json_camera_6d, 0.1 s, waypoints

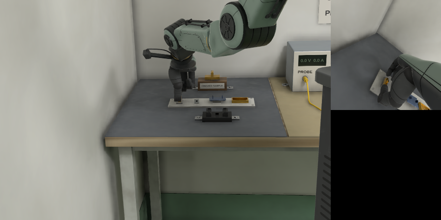R 45 -35 1512, 5 94 32, 12 -33 94, 18, tips 22 31 129, 23 82 131, 8 52 90, -13 48 80. Camera 1300, -5 -94 -33
{"arm": {"position": [0.045, -0.035, 1.512], "rotation": [-0.992, 0.005, 0.129, 0.120, -0.328, 0.937], "gripper": 0.018, "thumb": [0.022, 0.031, 0.129], "index": [0.023, 0.082, 0.131], "middle": [0.008, 0.052, 0.090], "ring": [-0.013, 0.048, 0.080]}}

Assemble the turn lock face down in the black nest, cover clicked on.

{"arm": {"position": [0.045, -0.034, 1.514], "rotation": [-0.991, 0.002, 0.137, 0.128, -0.330, 0.935], "gripper": 0.018, "thumb": [0.022, 0.031, 0.128], "index": [0.023, 0.082, 0.131], "middle": [0.008, 0.052, 0.090], "ring": [-0.013, 0.048, 0.079]}}
